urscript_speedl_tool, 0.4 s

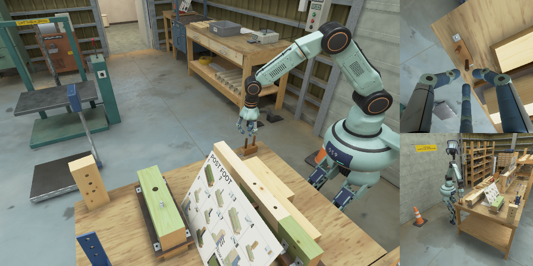R 227 696 976, 0 100 0, -53 0 -85, 28, tips 0 -22 147, 19 11 147, -19 11 147. Base. Camera 845, -1 58 81, 100 2 0

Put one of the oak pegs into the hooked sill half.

speedl(in_tool([0.002, 0.002, 0.023, 0.00, 0.00, 0.00]), a=5)
rq_move(205)
set_thumb([0.000, 0.000, 0.000])
set_index([0.000, 0.000, 0.000])
set_middle([0.000, 0.000, 0.000])
set_base([0.000, 0.000, 0.000])
